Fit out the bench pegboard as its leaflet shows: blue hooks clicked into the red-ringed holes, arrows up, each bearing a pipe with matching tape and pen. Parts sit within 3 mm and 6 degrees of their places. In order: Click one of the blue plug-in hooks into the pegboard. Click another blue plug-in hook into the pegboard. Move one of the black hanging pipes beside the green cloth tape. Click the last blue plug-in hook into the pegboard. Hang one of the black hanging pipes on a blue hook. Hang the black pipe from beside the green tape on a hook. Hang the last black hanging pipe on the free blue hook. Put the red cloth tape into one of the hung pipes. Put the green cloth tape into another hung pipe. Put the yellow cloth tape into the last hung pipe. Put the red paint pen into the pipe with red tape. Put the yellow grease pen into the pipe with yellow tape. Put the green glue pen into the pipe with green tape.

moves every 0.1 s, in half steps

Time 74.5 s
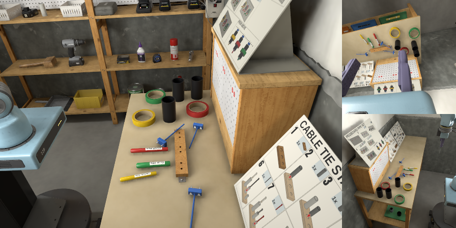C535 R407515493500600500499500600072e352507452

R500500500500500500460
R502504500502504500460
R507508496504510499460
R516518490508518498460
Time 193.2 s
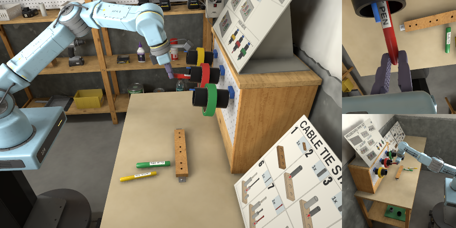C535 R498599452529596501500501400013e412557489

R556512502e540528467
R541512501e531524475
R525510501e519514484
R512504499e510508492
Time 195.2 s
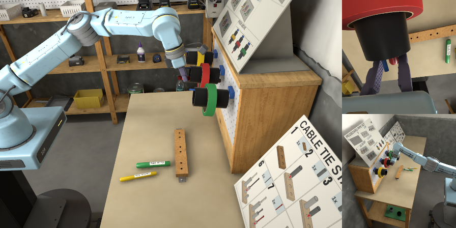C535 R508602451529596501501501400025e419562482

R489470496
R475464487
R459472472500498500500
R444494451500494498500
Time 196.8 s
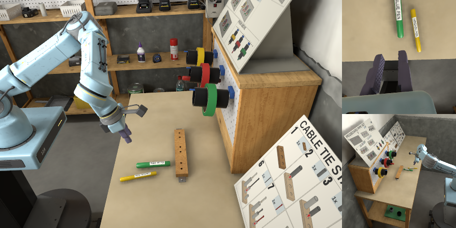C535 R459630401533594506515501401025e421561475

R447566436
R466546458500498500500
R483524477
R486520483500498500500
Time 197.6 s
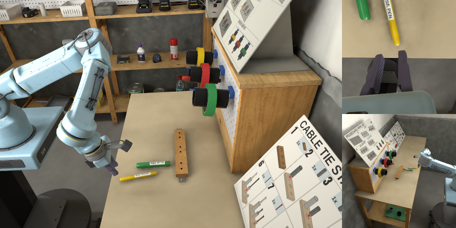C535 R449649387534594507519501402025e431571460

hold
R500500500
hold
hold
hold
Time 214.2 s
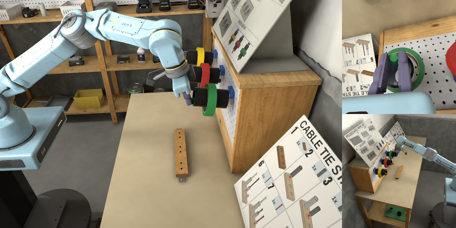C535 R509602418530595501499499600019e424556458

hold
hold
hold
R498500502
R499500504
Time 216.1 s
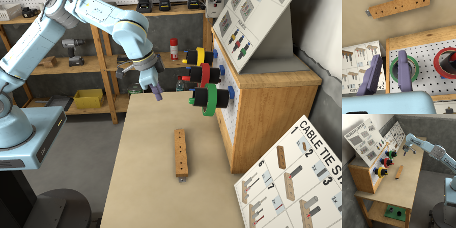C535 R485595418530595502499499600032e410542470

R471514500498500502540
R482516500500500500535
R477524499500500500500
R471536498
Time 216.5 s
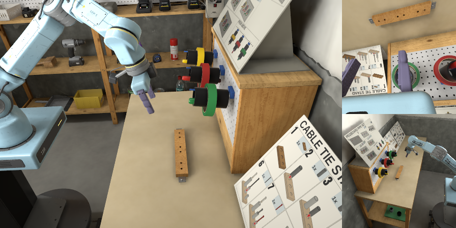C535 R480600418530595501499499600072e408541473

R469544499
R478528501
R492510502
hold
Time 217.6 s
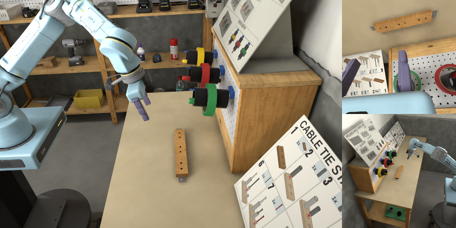C535 R477605418530596501499499600072e407542476

done
